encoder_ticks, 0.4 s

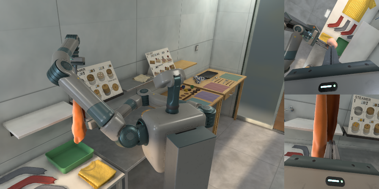R joints 90 -23 -98 99 16 -97 -79, 532 356 383, 89 37 -28, 39 -92 0, 2. L joints 148 37 -133 74 130 -114 -3, 541 399 635, -19 10 -98, 45 89 0, 2. Torso joints 795. Base. Camera -769 562 1126, 83 -39 -40, -42 -91 1
3077,1782,928,3177,2234,943,1146,2,3736,2472,538,2894,3529,753,2012,2,795,0,0,2048

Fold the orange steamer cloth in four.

3074,1798,946,3205,2266,932,1137,0,3724,2477,556,2910,3525,766,1975,0,795,0,0,2048
